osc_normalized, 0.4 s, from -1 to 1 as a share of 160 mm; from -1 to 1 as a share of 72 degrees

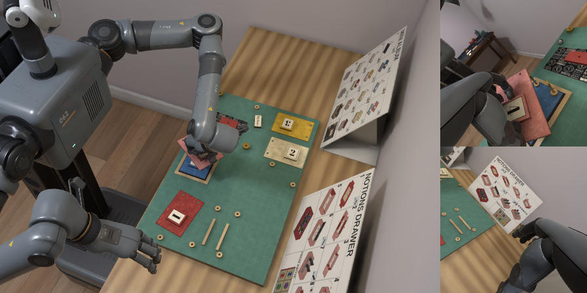R 439 -302 304, -1 0 -100, 97 25 -1, 96, tips 17 -13 122, 29 106 123, 6 107 125, -18 107 121. L 424 124 108, 0 0 -100, 93 -38 0, 23, tips 17 -19 108, 26 -74 108, 6 -44 64, -13 -42 57. Base. Camera 760 -568 1205, -22 55 -81, 93 38 0

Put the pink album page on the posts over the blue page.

[0.000, 0.000, 0.000, 0.000, 0.000, 0.000, -1.00, 0.000, 0.000, 0.000, 0.000, 0.000, 0.000, 0.000, 0.000, 0.000, 0.000, 0.000, 0.000, -0.174, 0.008, 0.039, -0.002, -0.002, -0.411, 0.82, 0.000, 0.000, 0.000, 0.000, 0.000, 0.000, 0.000, 0.000, 0.000, 0.000, 0.000, 0.000, 0.000, 0.000, 0.000]
